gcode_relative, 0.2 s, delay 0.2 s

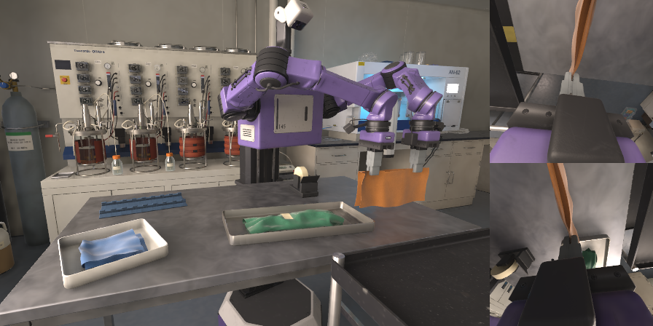R 467 31 141, 0 0 -100, 95 -30 0, 2. L 516 184 141, 0 0 -100, -95 30 0, 3. Base. Camera 952 -720 330, -84 50 -20, 51 86 0

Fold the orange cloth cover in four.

T1 G91 G1 X-8.3 Y2.5 Z-9.5 A0.0 B0.0 C0.0 S0.0
T2 G91 G1 X-9.0 Y2.7 Z-9.5 A0.0 B0.0 C0.0 S5.8
